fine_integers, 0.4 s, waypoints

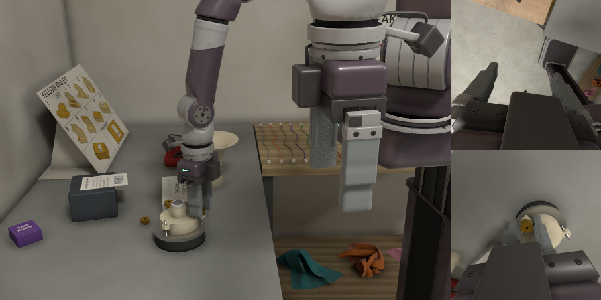R 405 -57 899, 1 1 -100, 57 82 1, 28. L 277 461 1195, -1 0 -100, 0 -100 0, 94. Base. Camera 429 900 1399, -8 -93 -36, -99 10 -3
40453,-5691,89882,9365,29951,117,2759,27667,46103,119525,31397,-2,-107,9400,0,0,0

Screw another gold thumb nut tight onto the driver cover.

40493,-5675,89932,1267,31287,147,1459,27673,46094,119528,31409,-2,-91,9400,7,1,1
